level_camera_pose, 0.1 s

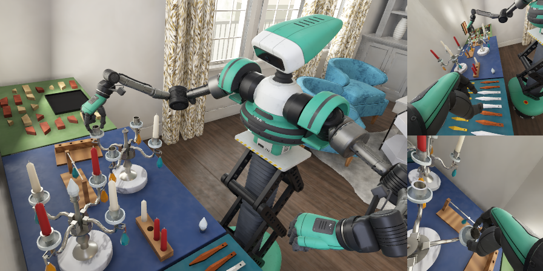R -389 628 1012, 4 100 1, -71 3 -71, 20, tips 15 23 124, 15 70 125, 7 44 71, -10 41 62, -21 40 56. L 287 543 441, 8 96 27, 88 6 -47, 14, tips 16 -26 124, 15 -67 125, 6 -43 74, -10 -40 66, -21 -39 59. Base. Camera 891, 5 52 85, 100 -9 0
R403657503504600501429503429020t500500500i500500500m500500500r500500500l500500500 L572636360508596527588506453014t500500500i500500500m500500500r500500500l500500500 B500500500

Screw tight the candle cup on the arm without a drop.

R403657503505600501470502405020i500501500m500500502r500500502l500500502 L572636360508596527588506453013l500500499
